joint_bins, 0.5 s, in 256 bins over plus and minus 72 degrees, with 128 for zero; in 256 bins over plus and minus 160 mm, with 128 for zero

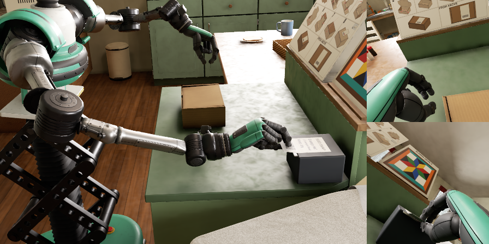R joints 63 57 -79 75 -75 -34 153, 713 -357 82, 88 4 -48, 48 2 88, 0, tips 16 41 123, 24 52 125, 7 53 125, -10 41 57, -21 40 52. L joints 69 60 -56 122 51 -76 83, 526 163 151, 12 -35 -93, -95 -31 -1, 11, tips 16 -36 123, 23 -62 125, 6 -62 125, -10 -40 65, -22 -39 59. Torso joints 245. Base. Camera 536 -1267 567, -7 91 -42, 100 5 -5

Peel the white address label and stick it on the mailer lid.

128 128 128 128 128 128 128 0 128 128 128 128 128 128 127 127 128 128 130 127 128 129 128 128 128 128 128 128 128 128 14 128 127 129 128 130 129 128 130 128 128 128 129 128 128 128 128 128 128 128
